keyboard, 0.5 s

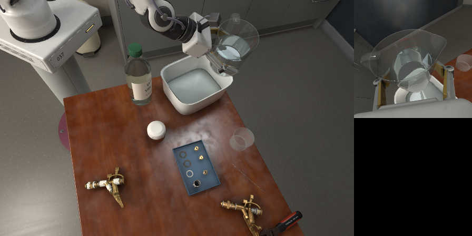R 213 480 483, 84 53 12, 5 14 -99, 115. Camera 1440, 8 89 46, 100 -8 0

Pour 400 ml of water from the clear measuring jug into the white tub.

> a22 f10 w76 i11 e12 l2 x10
